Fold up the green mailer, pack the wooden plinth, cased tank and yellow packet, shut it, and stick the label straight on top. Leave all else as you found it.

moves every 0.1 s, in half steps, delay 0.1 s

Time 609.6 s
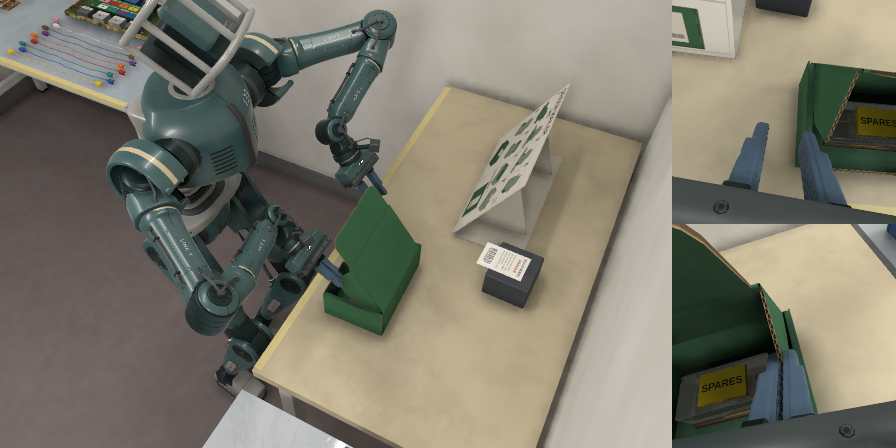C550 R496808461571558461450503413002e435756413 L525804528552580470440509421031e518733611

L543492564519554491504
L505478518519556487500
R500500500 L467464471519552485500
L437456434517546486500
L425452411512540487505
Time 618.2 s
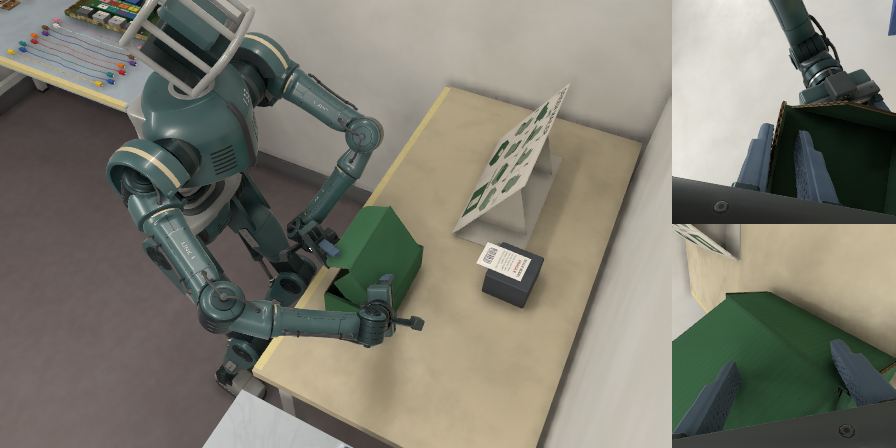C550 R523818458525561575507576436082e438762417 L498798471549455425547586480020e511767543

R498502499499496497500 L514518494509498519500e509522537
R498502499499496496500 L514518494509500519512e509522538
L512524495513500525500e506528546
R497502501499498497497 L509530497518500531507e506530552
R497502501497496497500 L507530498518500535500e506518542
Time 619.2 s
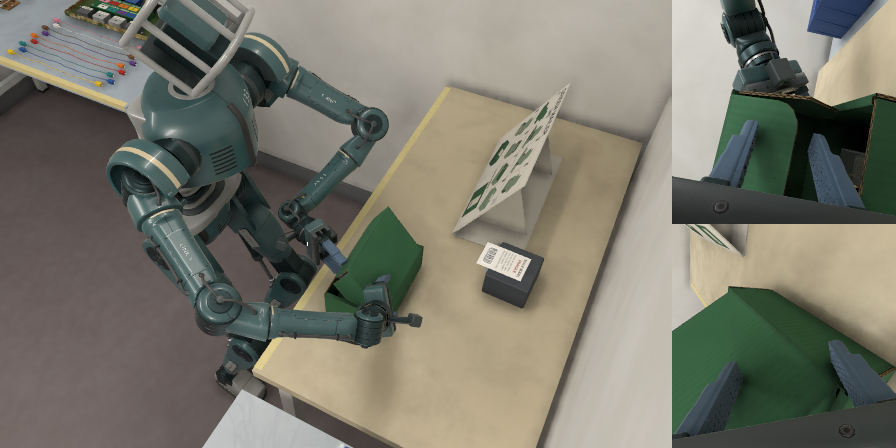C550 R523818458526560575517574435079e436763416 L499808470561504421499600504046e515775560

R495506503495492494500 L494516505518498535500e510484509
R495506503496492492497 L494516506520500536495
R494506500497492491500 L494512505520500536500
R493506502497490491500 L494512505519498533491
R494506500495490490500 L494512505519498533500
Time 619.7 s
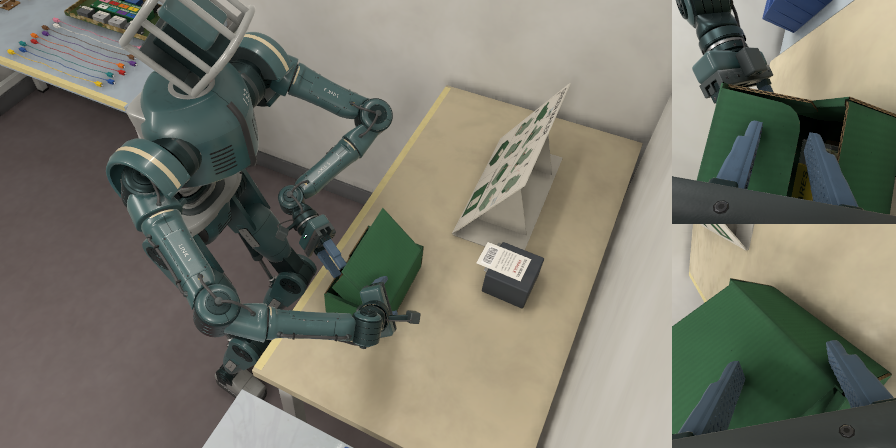C550 R522818458526560575526571434075e436763415 L497812472555534424468593519035e517771563

R491510501493488489497 L497510503517500533490
R491512501493488489500 L499508502514500528500
R491510501493488487497 L500510500514498523487e511480504
R491512501492486485500 L502512501512498521500e508482501
R490512499493484483500 L503514499509498518488
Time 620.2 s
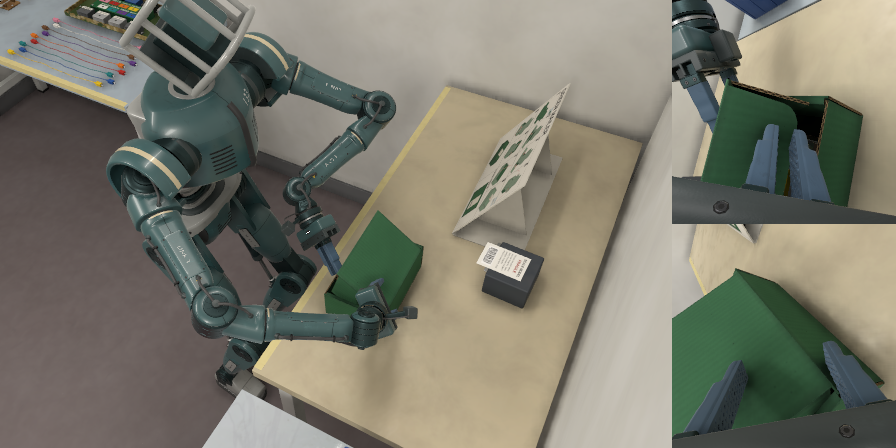C550 R521818458526560575541564435070e434765415 L495815473543558431444577530007e519767565

R489514501492484485500 L502516501507500513500
R492514499492486485496 L497518503505500510500
R491514501490484484500 L496508507
R490516499491484482497 L496492511501498503500
R490518499491484482500 L497480516502498501500
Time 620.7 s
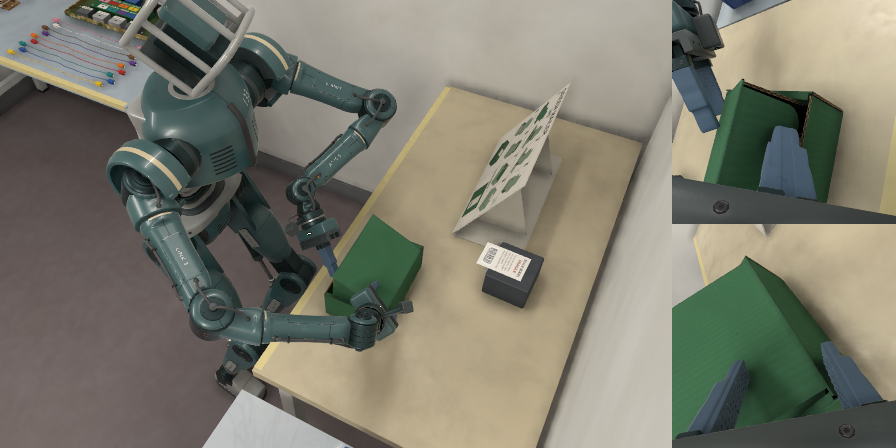C550 R520818457526560576556555438064e433766415 L494817474538564433438572533000e519767566

R490520499489484482497 L496474518503498503500
R488522498487480481500 L500472515505500506500
R490518497488478477500 L499474508505500510500
R492516498489478475500e496500499 L502474501507500513500
R493514496488478473496e494502498 L505476497508500515500
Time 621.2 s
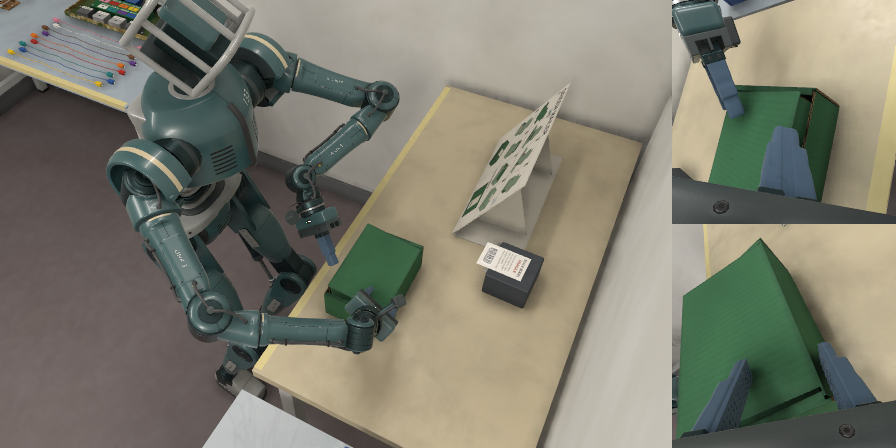C550 R518821457525560576574538445061e431768415 L493811477535568435434566535000e521763569

R494512494488478473500e494506500 L508478496508500515500
R495512494491482476500e494508500 L506482495507500511500
R497512497494488486500 L503490497505500506500
hold
R499514497
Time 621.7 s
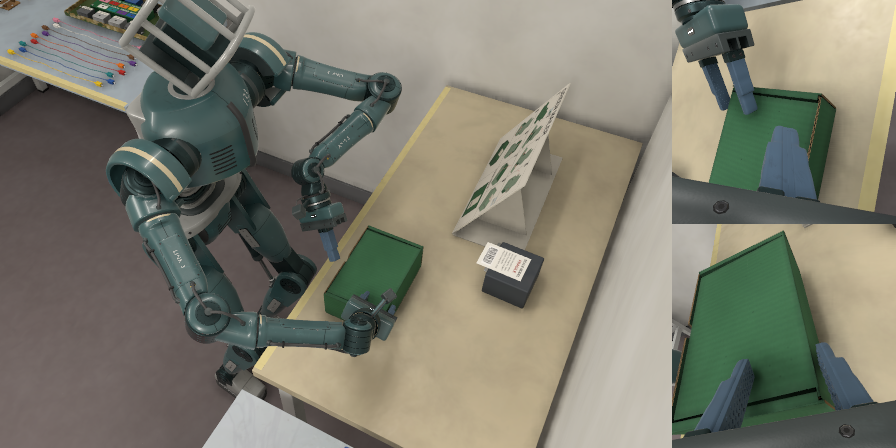C550 R517821456525559576587521455058e430769414 L494806476528574439428558538000e523757569

hold
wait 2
R494496486496500501509 L556506514498494487510
R493476477492500499497 L609510528496488473512e507490557
R499458489480500502500 L635512537496484467500e506492567
R505454512466498508478 L633510536496484467511e502494559
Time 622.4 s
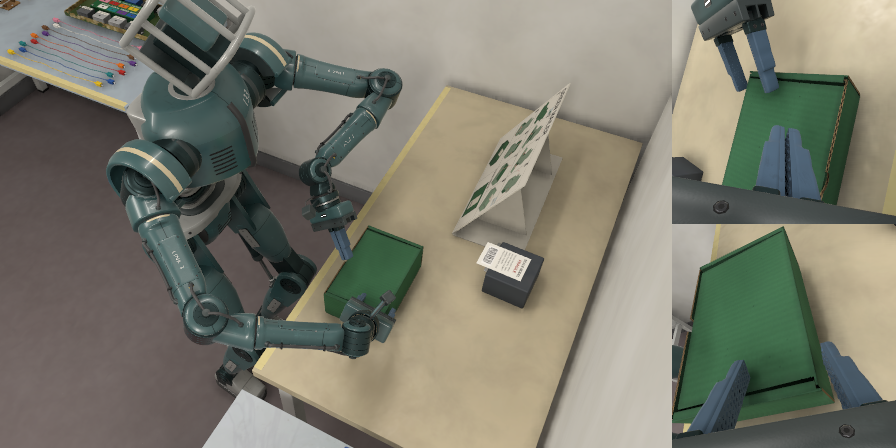C550 R516820454524561575587520455063e429767413 L505807479537571440432565534006e523756575

R511466533458496514500 L633510538496484467500e499500556
R518476543453496515481 L633510538496484467506e497502549
R518482550453496515500 L631510537496484467500e495508542
R518478548452496514481 L631508535496484467505e494512534
R517480547452498514500 L631508537496484467500e493514527
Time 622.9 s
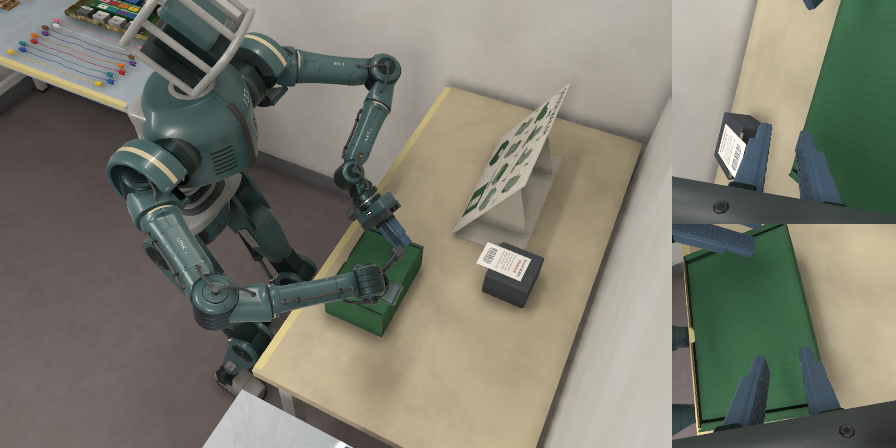C550 R518811462515586549587512452027e439751414 L539810490564554445450583524023e523756588

R518478548452498514481 L629510537496486467505e494514519
R517478545453498515500 L628514534494486467500e493522508
R516476543456496513500 L620524525491486468500e491538489
R511486526472498510500 L596542503490492472500e489550467
L564554483490496478500e487556450
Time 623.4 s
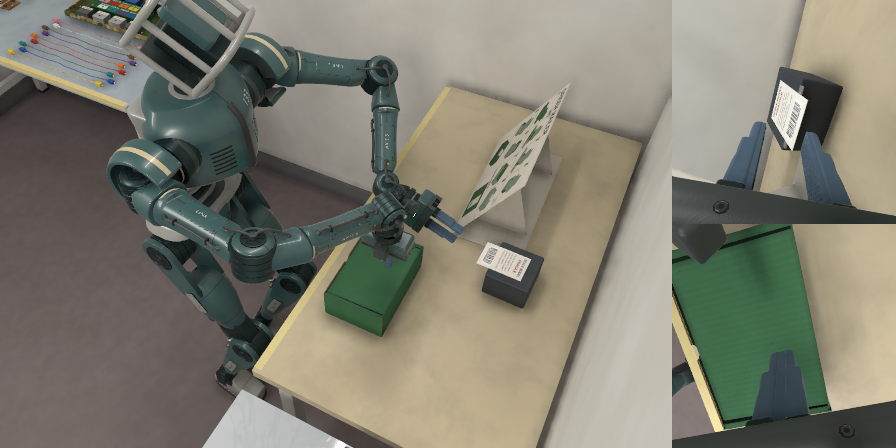C550 R523805474503600508588501452000e457737431 L573813500583529453475596515033e521762592

R499502497 L531540481493500487500
L507516490495500496500
hold
hold
hold
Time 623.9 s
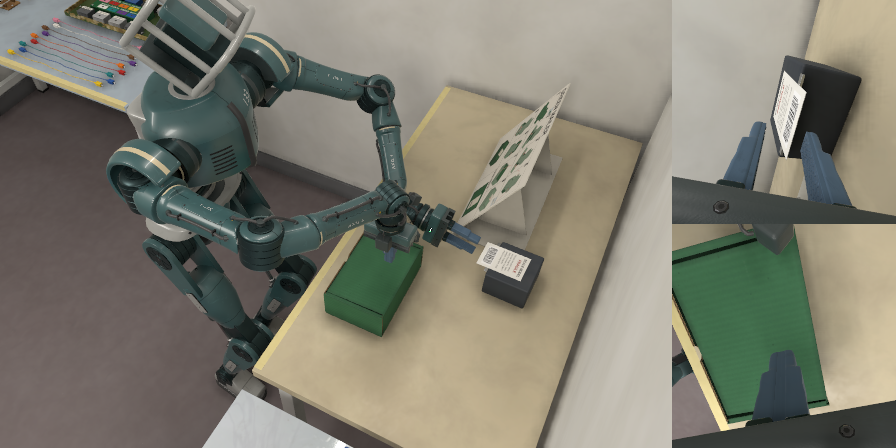C550 R523805475501600503588501452000e459736435 L582821499586518452485598510033e519770585

hold
L499498497
hold
L501500498
hold
hold
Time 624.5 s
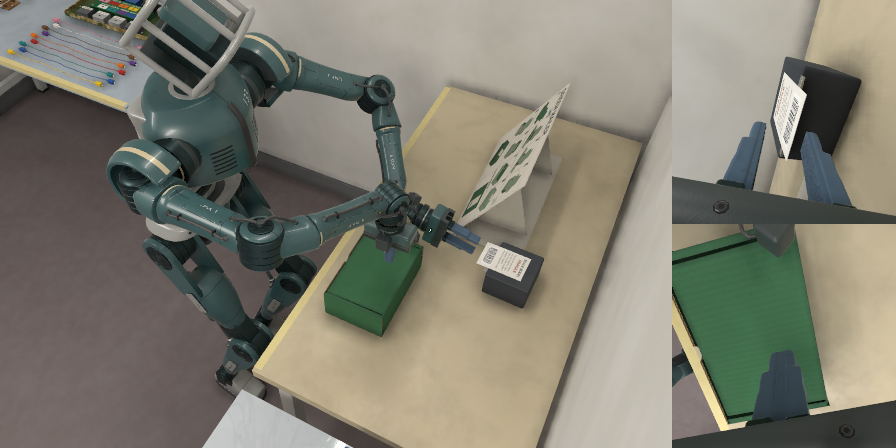C550 R523805475501600504588501452000e459736434 L582820498586518452485598510033e519770584

hold
L510510495493500487497
L520520490486502477500
L521520486486502479492
L521510486490502484481
L519504487
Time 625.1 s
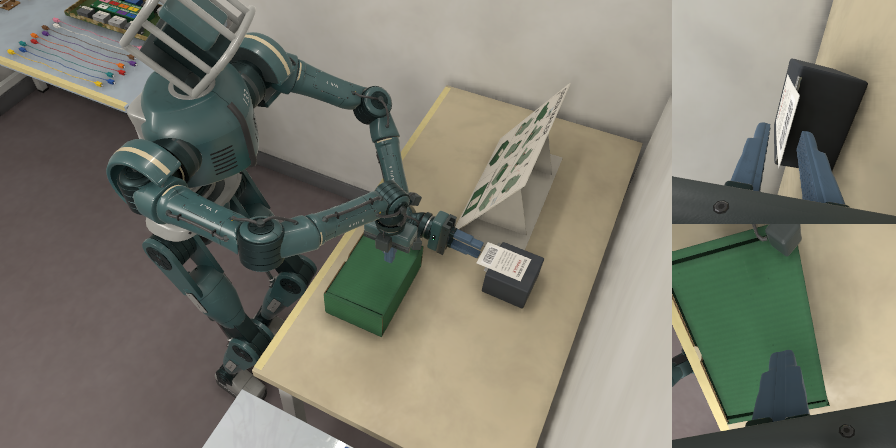C550 R523805475501600504588501452000e459736434 L585823496587505451497600504022e516776579

L513504492
L507500498500498500500
hold
L500500500
L500500500500500500488
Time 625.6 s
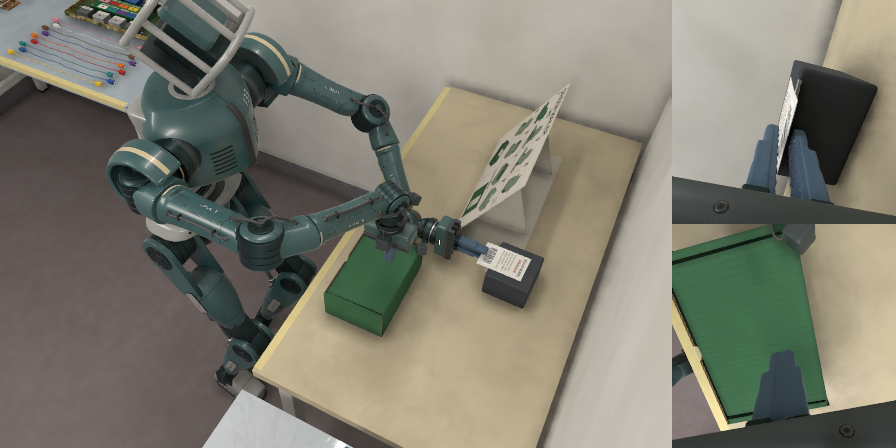C550 R523805475501600504588501452000e459736434 L588824495587500451501600502011e515778575

hold
hold
hold
L498496499
L490482505501500503500
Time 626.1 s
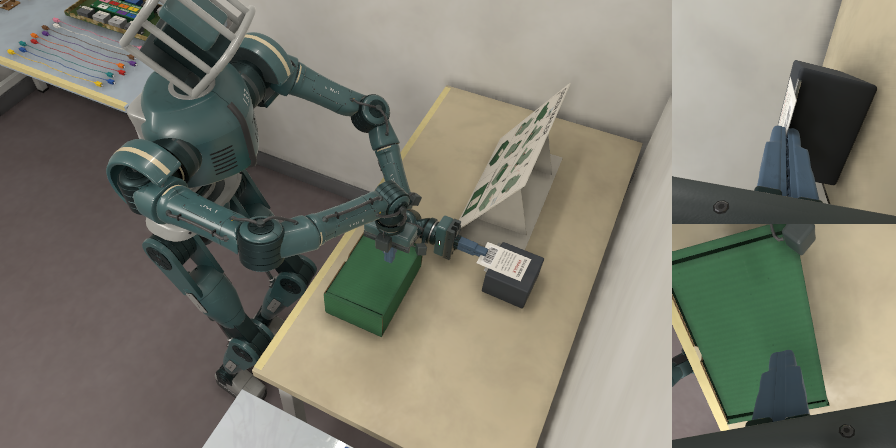C550 R523805475501600504588501452000e459736434 L588824495587500451501600502000e515778575

L479466514503500505500
L462454526e516466555
L456454528501500503500e514466555
L467472519
hold
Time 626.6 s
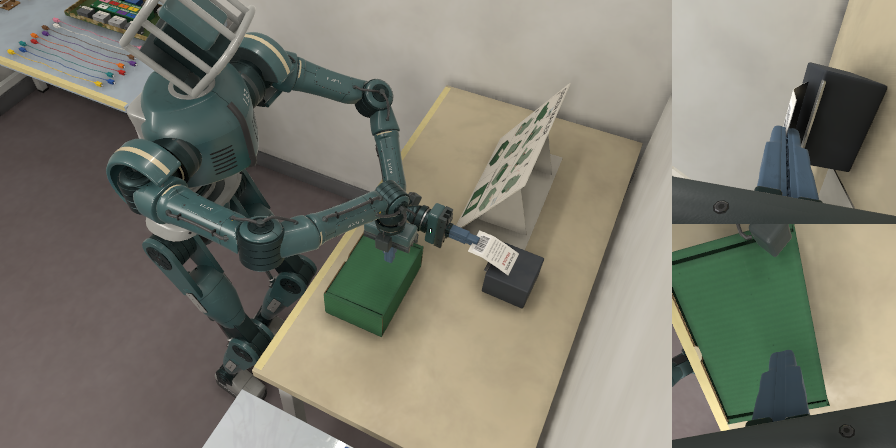C550 R523805475501600504588501452000e459736434 L581816499587504451498600504000e518772585

hold
hold
hold
hold
L499502502
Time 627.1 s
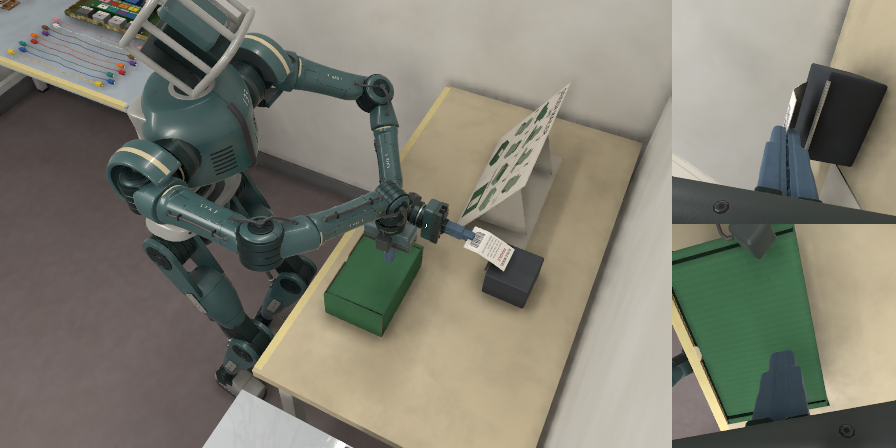C550 R523805475501600504588501452000e459736434 L579814500587504451498600504000e518771587

hold
hold
hold
L455484523
L410466547
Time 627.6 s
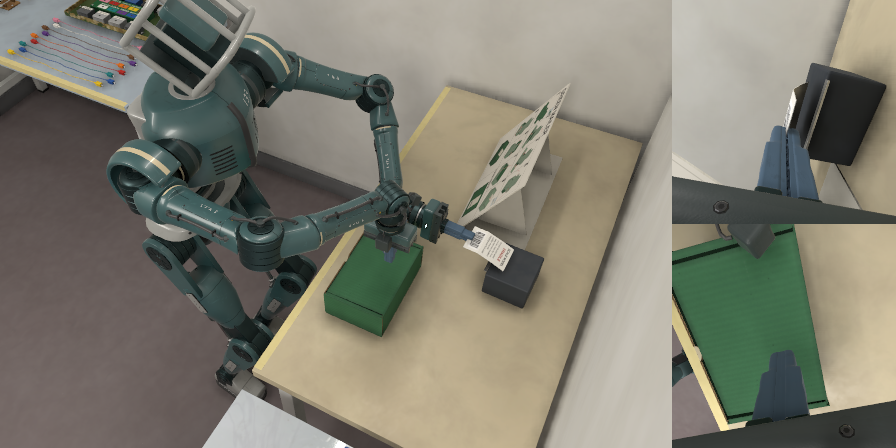C550 R523805475501600504588501452000e459736434 L579815500587504451498600504000e518771587

L387456559498498499500e492482571
L388456557e490486560
L386458556499498497500e487492555
L384460554e484502545
L380466533499498497500e486516517
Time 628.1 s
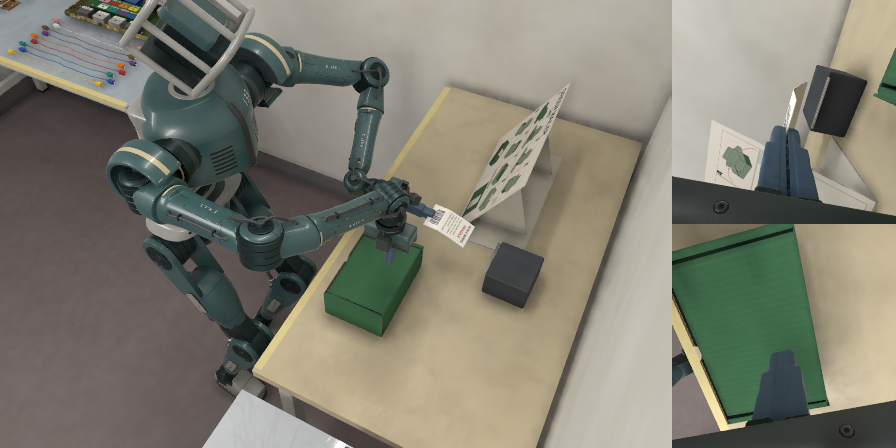C550 R523805475501600504588501452000e459736434 L552805512587504452498600504000e516768603

L379478506499498497500e490538478
L388500462499498497500e493562429
L403520427499498497500e486578391
L416532402499498497500e476580371
L424538396
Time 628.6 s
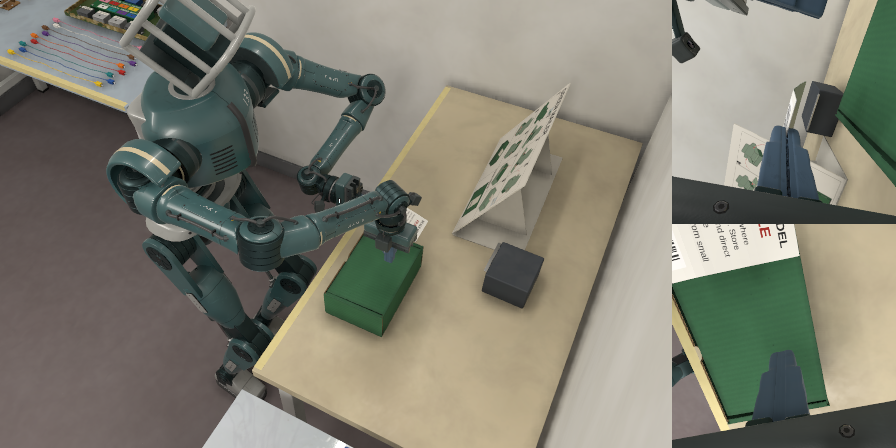C550 R523805475501600503588501452000e459736434 L520804506588502453500600504000e511784587

L435544406498498499500e443574402
L446546420e440562424
L466530454
L486512483
hold
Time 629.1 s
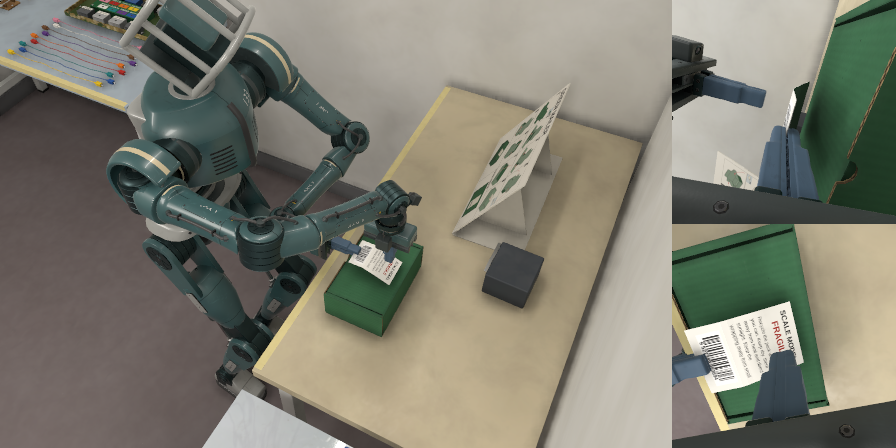C550 R523805475501600504588501452000e459736434 L507813486589500454501600503000e501796570

hold
R502530501 L500512500503500505500
R503558499 L500522500506500508500
R501568498 L502530501506500508500
R500558500 L502528501504500508500
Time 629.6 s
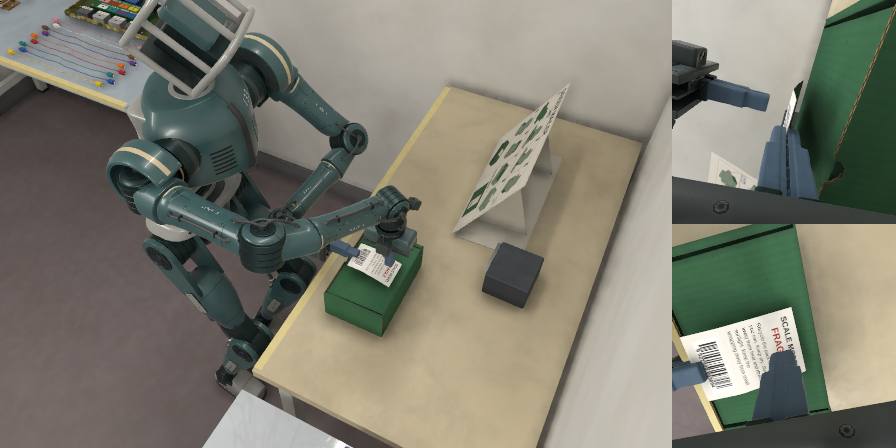C550 R523811475501600503588501452000e460739435 L507815486588504454498600505000e501796570

R500546500 L500518500
R500534500
R500522500
R500512500 L500498500500500500512
R500510500 L500494500
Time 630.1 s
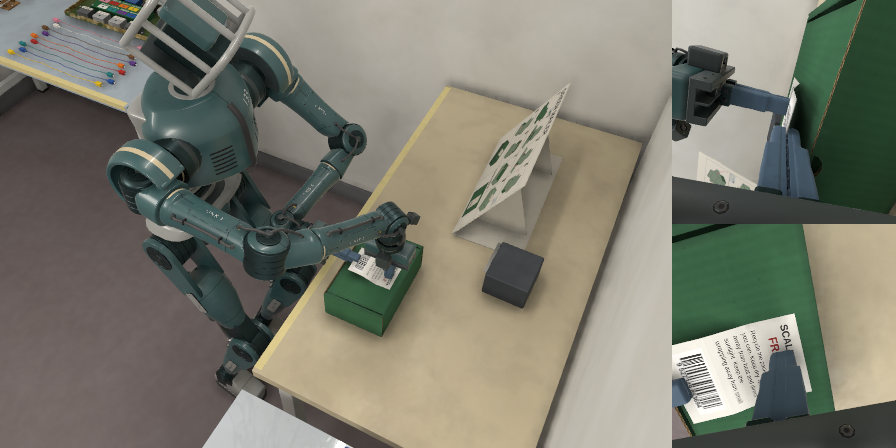C550 R523821475501600503588501452000e460746436 L508819486588508454495600507000e500797571

L498492499
L493498502
L486498506
L472498514
R500506500500500500514 L470494522501500503500
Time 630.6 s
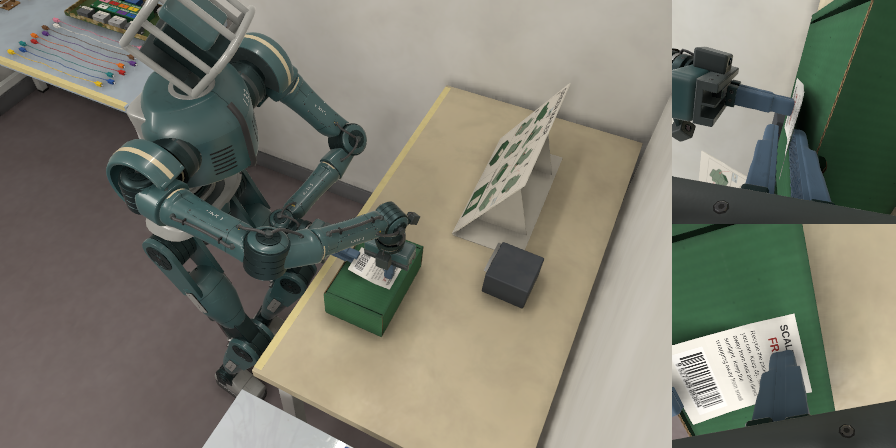C550 R523821475501600503588501452000e460746436 L506818487588508454495600507012e500797571

R497494503 L491484535507500511500
R487482507500500500526e495484490 L515472547512500521500
R459478523e484474476 L533464561513500525500
R434486536502500501510e480476471 L536466566512500523500
R441502534 L536474564510500516500e524464577
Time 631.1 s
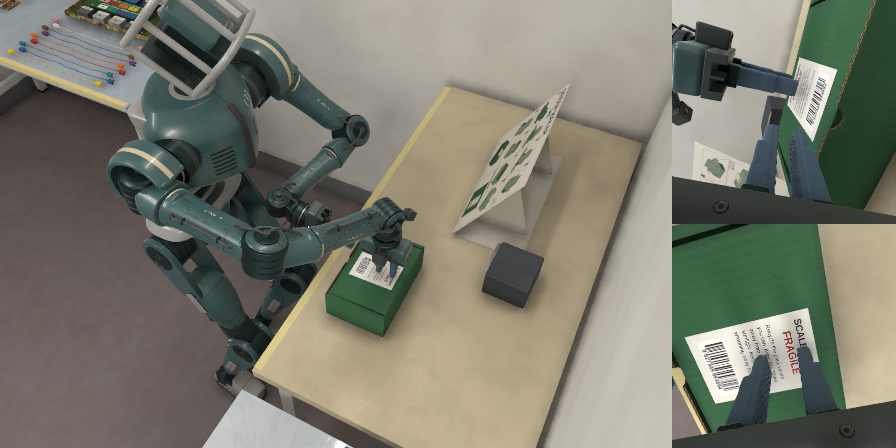C550 R520819477501600503588500452029e459743434 L505813497586522455482597513012e503795580

R467516519503500503500 L531484554505500510500e514472567
R487522508503500505500 L523494539503500505500e510480549
R495518503 L515496526
R497516501 L508502513
R500512500
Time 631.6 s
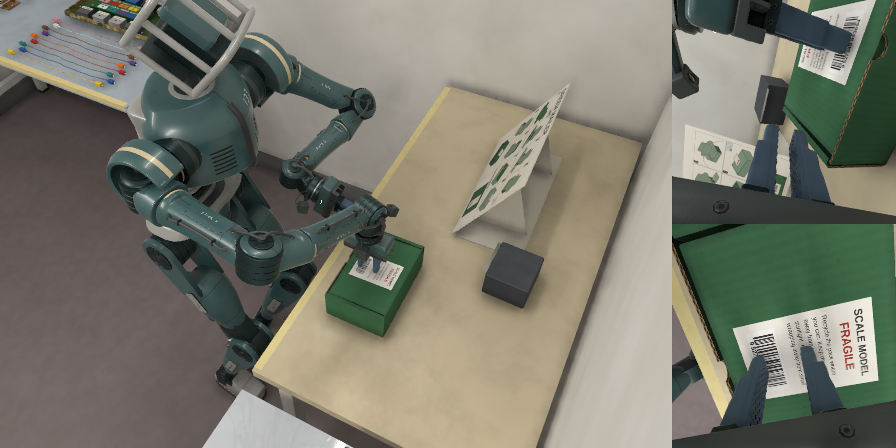C550 R511822482499600505588503452031e457744432 L512809510584532456473595518012e507787596

R500512500495500494500
R500512500492500487500
R500512500495500488500 L500500500
R498510499499500496500
hold
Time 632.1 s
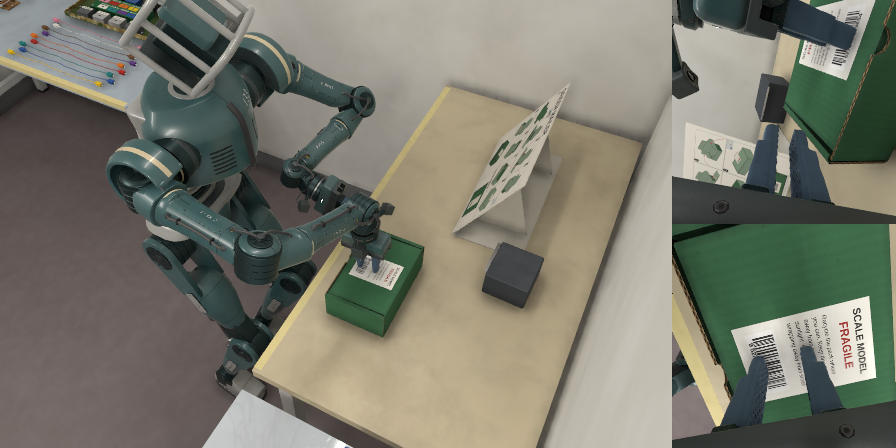C550 R511822482506600501588495452031e457742431 L512809510584532456473595518012e507787596

hold
R494476494503500505500 L531488520502500501509
R485444483505500510504 L564478543501500503519
R471432466504500508500e468460463 L579470556
R453446449503500505506e451458449 L575472555501500503517
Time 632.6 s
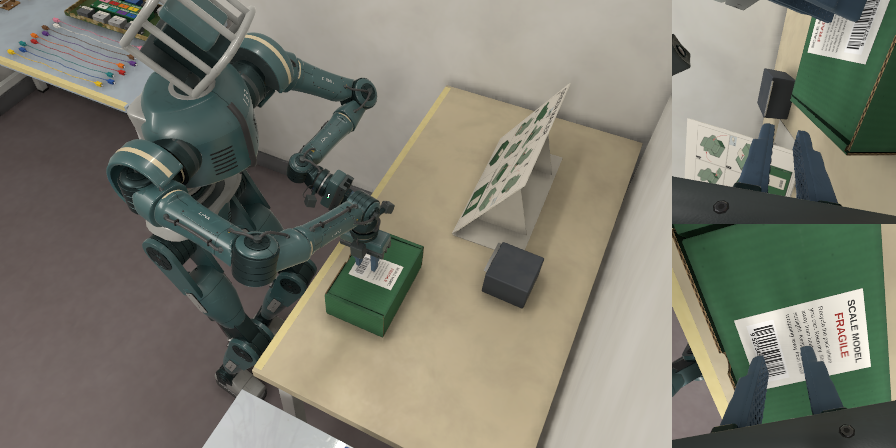C550 R509815479502600503588500452035e454738427 L521806516584533457472594518028e509778608

R443454440 L575472553
R444456438500500500503 L571474548501500503500
R443456440 L547482532
R449460444
R465476464 L502500501
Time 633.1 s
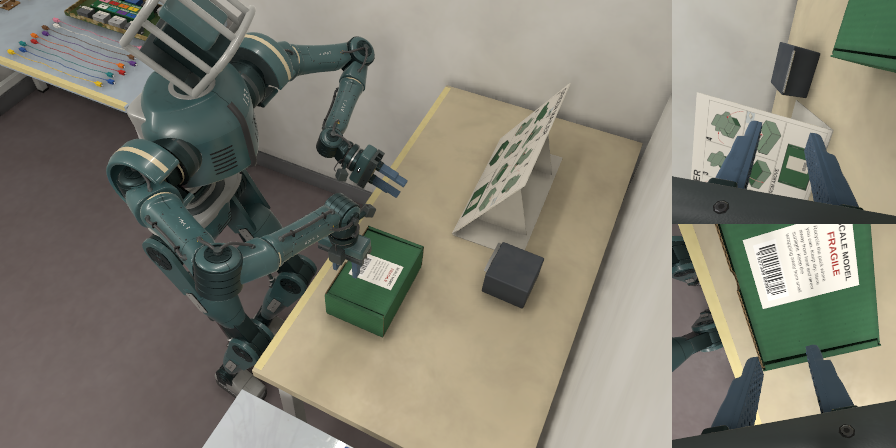C550 R496803465502600504588500452040e440732415 L536800528583535457470594518040e507765622

L500500500
hold
R502500501
hold
hold
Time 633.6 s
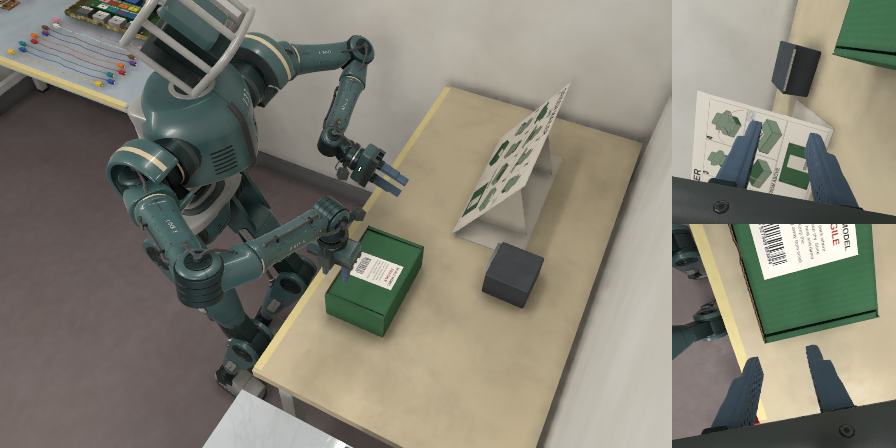C550 R492800461501600503588501452040e435730411 L536800528583535457470594518040e507765622

hold
hold
hold
hold
hold
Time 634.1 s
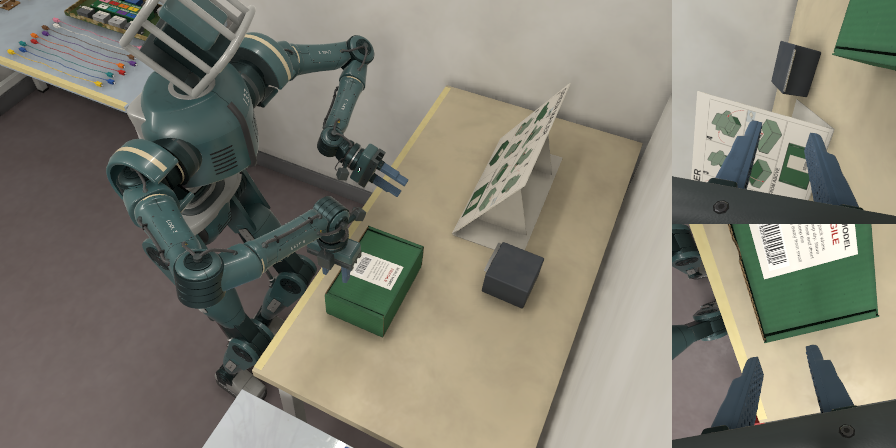C550 R492800461501600503588501452040e435730411 L536800528583535457470594518040e507765622

hold
hold
hold
hold
hold
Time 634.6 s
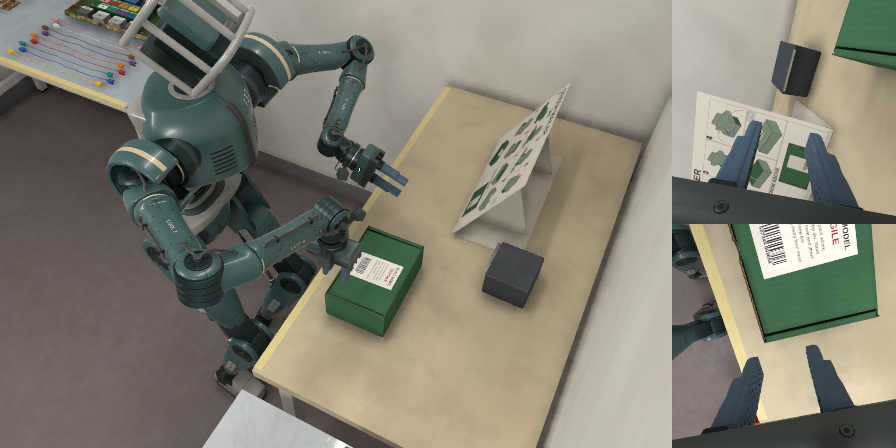C550 R492800461501600503588501452040e435730411 L536800528583535457470594518040e507765622

done
